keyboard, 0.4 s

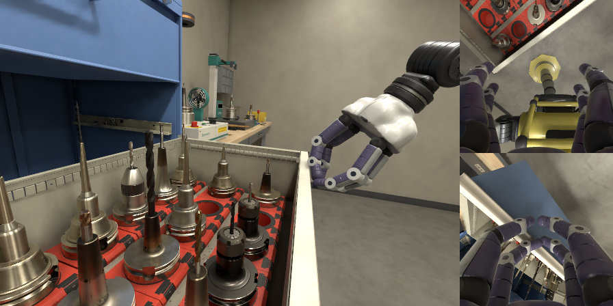R 250 177 529, -53 83 19, 39 43 -82, 6, tips 30 -16 235, 29 16 235, -29 22 237, -29 4 225. L 105 -91 21, 0 100 0, 81 0 59, 202, tips 29 117 235, 29 -117 235, -29 -117 235, -29 117 235. Camera 310, 1 23 97, 100 -5 0

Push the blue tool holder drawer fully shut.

R> a73 f2 w24 i2 j6 middle 0 1 0 ring 0 -18 6 L> a1 s1
